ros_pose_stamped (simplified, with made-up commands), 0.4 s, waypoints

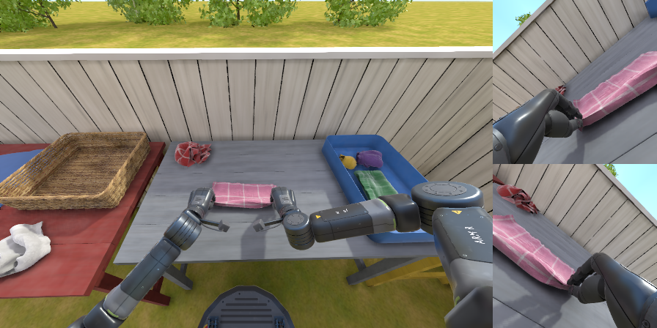R 444 -109 821, 40 3 -92, 91 7 40, 0, tips 12 39 125, 22 50 126, 5 55 127, -13 47 122, -28 49 110. L 441 137 820, 39 -3 -92, -92 6 -39, 0, tips 18 -43 124, 23 -56 127, 5 -46 123, -13 -47 121, -28 -49 109. Base. Head 0 43. Camera 95 0 1383, 70 0 -71, 0 -100 0
right_pose: {position: {x: 0.4436, y: -0.1085, z: 0.8210}, orientation: {x: 0.666, y: 0.718, z: 0.149, w: 0.139}}
right_gripper: {position: 0.0000}
right_thumb: {thumb_x: 0.0121, thumb_y: 0.0394, thumb_z: 0.1248}
right_index: {index_x: 0.0220, index_y: 0.0502, index_z: 0.1256}
right_middle: {middle_x: 0.0045, middle_y: 0.0547, middle_z: 0.1272}
right_ring: {ring_x: -0.0126, ring_y: 0.0470, ring_z: 0.1218}
right_little: {little_x: -0.0280, little_y: 0.0493, little_z: 0.1096}
left_pose: {position: {x: 0.4414, y: 0.1368, z: 0.8199}, orientation: {x: -0.671, y: 0.714, z: -0.147, w: 0.137}}
left_gripper: {position: 0.0000}
left_thumb: {thumb_x: 0.0179, thumb_y: -0.0433, thumb_z: 0.1244}
left_index: {index_x: 0.0226, index_y: -0.0558, index_z: 0.1272}
left_middle: {middle_x: 0.0047, middle_y: -0.0460, middle_z: 0.1234}
left_ring: {ring_x: -0.0126, ring_y: -0.0472, ring_z: 0.1215}
left_little: {little_x: -0.0276, little_y: -0.0493, little_z: 0.1094}
base: {forward: 0.0000, left: 0.0000, turn_left: 0.000}
head: {pan: 0.000, tilt: 0.750}

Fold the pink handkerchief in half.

right_pose: {position: {x: 0.4230, y: -0.1086, z: 0.8076}, orientation: {x: 0.667, y: 0.719, z: 0.142, w: 0.130}}
right_thumb: {thumb_x: 0.0194, thumb_y: 0.0765, thumb_z: 0.1056}
right_index: {index_x: 0.0183, index_y: 0.0289, index_z: 0.1155}
right_middle: {middle_x: 0.0049, middle_y: 0.0407, middle_z: 0.1199}
right_ring: {ring_x: -0.0126, ring_y: 0.0475, ring_z: 0.1218}
right_little: {little_x: -0.0279, little_y: 0.0501, little_z: 0.1096}
left_pose: {position: {x: 0.4221, y: 0.1366, z: 0.8066}, orientation: {x: -0.672, y: 0.715, z: -0.143, w: 0.133}}
left_gripper: {position: 0.0007}
left_thumb: {thumb_x: 0.0194, thumb_y: -0.0770, thumb_z: 0.1054}
left_index: {index_x: 0.0192, index_y: -0.0320, index_z: 0.1165}
left_middle: {middle_x: 0.0052, middle_y: -0.0414, middle_z: 0.1208}
left_ring: {ring_x: -0.0126, ring_y: -0.0471, ring_z: 0.1215}
left_little: {little_x: -0.0275, little_y: -0.0498, little_z: 0.1093}
base: {forward: 0.0000, left: -0.0003, turn_left: 0.000}
